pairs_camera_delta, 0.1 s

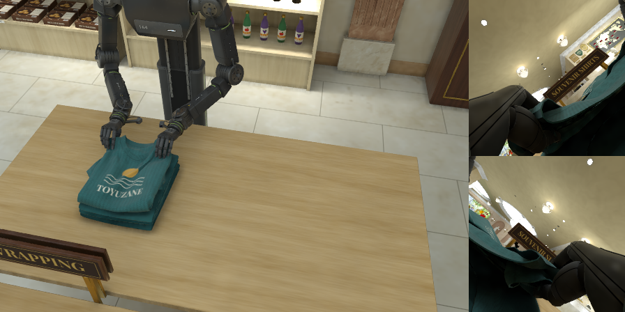R -472 -36 1666, -10 98 -15, -6 -15 -99, 5, tips 13 26 105, 18 45 106, 2 44 106, -11 40 103, -23 40 92. L -286 -5 1638, -27 96 -12, 18 17 97, 7, tips 13 -25 105, 19 -45 106, 3 -44 107, -11 -41 103, -23 -40 92. Base. Camera 2055, 1 -70 -71

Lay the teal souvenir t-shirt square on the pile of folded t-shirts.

R: position x=+2 y=+2 z=+8 rotation rx=-0.3 ry=-0.1 rz=+0.0 grip=-5 thumb thumb_x=+5 thumb_y=+39 thumb_z=-21 index index_x=-3 index_y=-24 index_z=-12 middle middle_x=+3 middle_y=-13 middle_z=-7 ring ring_x=+1 ring_y=-2 ring_z=-1 little little_x=+0 little_y=+0 little_z=+0 | L: position x=+2 y=+2 z=+8 rotation rx=-0.1 ry=-0.3 rz=+0.2 grip=-6 thumb thumb_x=+4 thumb_y=-37 thumb_z=-19 index index_x=-4 index_y=+25 index_z=-13 middle middle_x=+1 middle_y=+14 middle_z=-8 ring ring_x=+1 ring_y=+2 ring_z=+0 little little_x=+0 little_y=+0 little_z=+0 | base forward=+0 left=+0 turn_left=+0.0
